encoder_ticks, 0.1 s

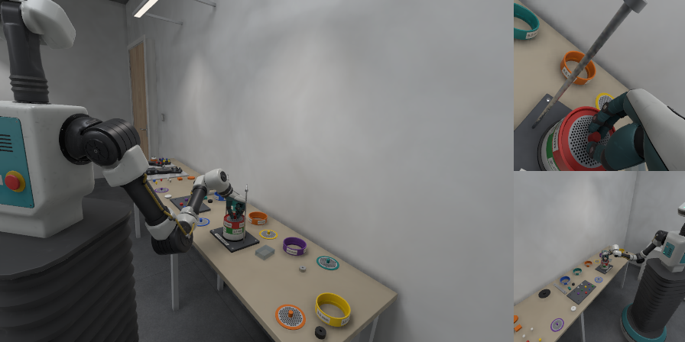R joints 13 18 100 -9 -85 44, 482 -401 114, 1 -1 -100, 71 -71 2, 10, tips 15 33 124, 24 59 125, 7 59 125, -10 43 56, -22 41 51. Torso joints 405. Base. Camera -530 -608 609, 96 11 -26, 14 -99 7
2198,2253,3182,1949,1080,2549,10,15,33,124,24,59,125,7,59,125,-10,43,56,-22,41,51,405,0,0,2048

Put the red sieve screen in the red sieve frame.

2222,2264,3199,1961,1040,2540,46,15,11,124,25,81,125,7,81,125,-10,42,59,-21,40,54,405,0,0,2048
